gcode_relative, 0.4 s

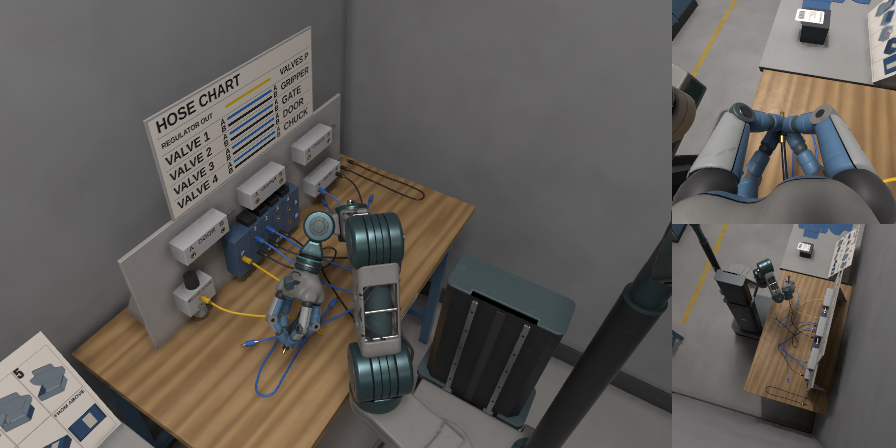R 30 -382 197, 70 14 -70, -35 -79 -51, 7, tips 0 -11 151, 7 0 150, 0 14 154, -19 0 156. Base. Camera 506 41 1146, -61 -39 -69, -54 84 1

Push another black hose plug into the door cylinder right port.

G91 G1 X-2.5 Y-40.7 Z18.2 A0.2 B-1.5 C-15.3 S0.0
M100 (middle) -1.0 0.9 0.2
